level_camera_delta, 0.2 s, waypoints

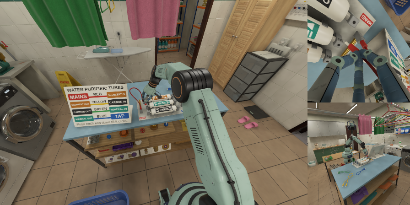R -68 559 556, -38 92 -11, -86 -40 -32, 0, tips 0 -3 148, 7 4 150, -7 4 149. Base. Head -12 46. Camera 686, 0 72 70, 100 0 0

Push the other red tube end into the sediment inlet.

R503494519499513507522t500518489i475485482m523486483 B500500500
